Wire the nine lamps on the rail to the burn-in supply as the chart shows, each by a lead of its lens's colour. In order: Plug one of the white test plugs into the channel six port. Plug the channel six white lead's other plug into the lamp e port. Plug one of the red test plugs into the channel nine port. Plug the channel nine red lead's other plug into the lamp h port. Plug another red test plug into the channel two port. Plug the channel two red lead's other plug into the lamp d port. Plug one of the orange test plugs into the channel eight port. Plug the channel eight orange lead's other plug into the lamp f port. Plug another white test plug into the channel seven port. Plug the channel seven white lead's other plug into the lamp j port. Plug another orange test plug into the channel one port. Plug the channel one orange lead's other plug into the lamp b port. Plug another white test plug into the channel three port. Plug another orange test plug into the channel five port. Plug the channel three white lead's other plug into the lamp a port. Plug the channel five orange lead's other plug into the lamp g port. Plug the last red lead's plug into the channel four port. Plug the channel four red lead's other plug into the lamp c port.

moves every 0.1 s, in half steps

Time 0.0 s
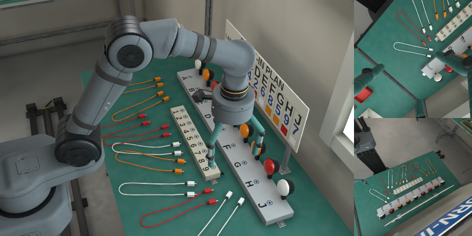C543 R530697420499600500468500595128e474608410

hold
B500503504
B500512516
B499524532
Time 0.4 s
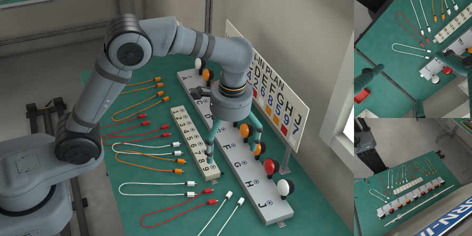C543 R528697426499600501465499594128e473608414

B500536546
B502545557
B503552566
B505555571
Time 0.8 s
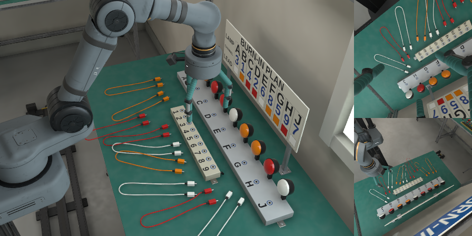C543 R511697471499600500449500586128e461608444

B509554571
B512549566
B512544558
B511535547
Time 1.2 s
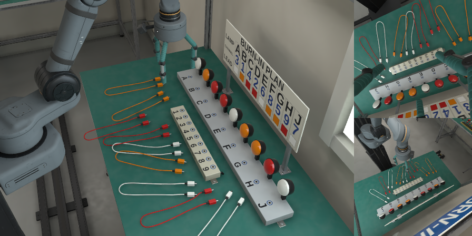C543 R488697515500600499434501575128e443608481

B509523533
B505512518
hold
hold
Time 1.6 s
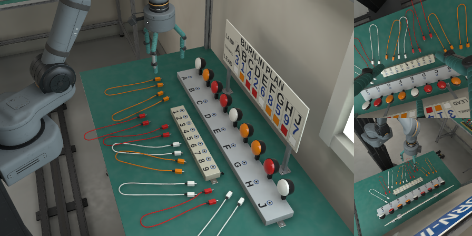C543 R482697525500600499430501571128e436608492

hold
hold
hold
hold
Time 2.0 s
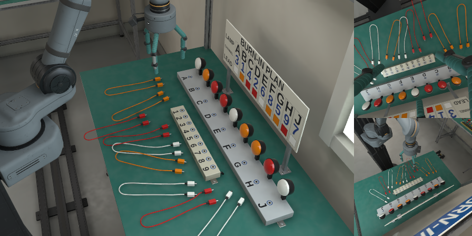C543 R482697524500600500430500572128e437608491

hold
hold
R500504500
R500516500e500516500
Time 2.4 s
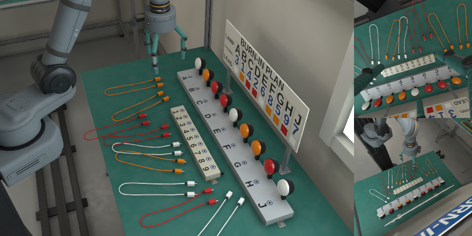C543 R482697524500600500430500572128e437608491

R500532500e500534500
R500546500e500544500
R500554500e501544502
R500550500e501542502
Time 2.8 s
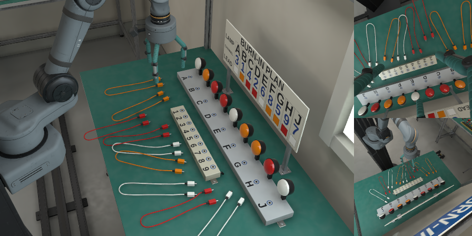C543 R482708524499600500430500572128e437616492

R500542500e500540500
R500536500e499540498
R500538500e500542500
R500534500e499542498
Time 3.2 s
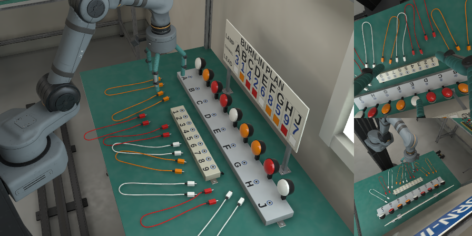C543 R482716524499600500430500572128e437625492

R500520500e499530498
hold
R500500500
hold
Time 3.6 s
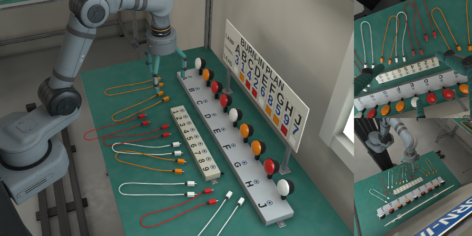C543 R482718524500600500430500572128e437629491

hold
hold
R507524484504506510460
R515550467507512522460
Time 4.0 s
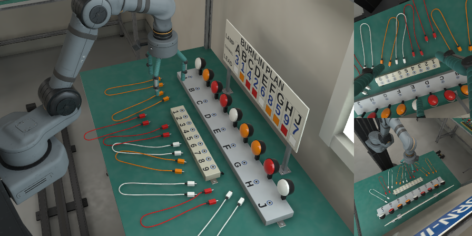C543 R483721522495600501432496574125e439630491

R527576448514520534460
R535590438522528538460
R537590435529534539460
R539586434537538536460
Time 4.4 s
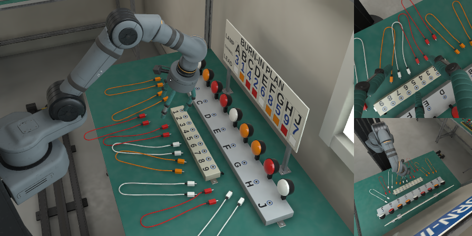C543 R490740510469593522455466582092e461640481

R547578435544544529460
R557566436547548523460
R566552435546550514460
R573544431545554505460
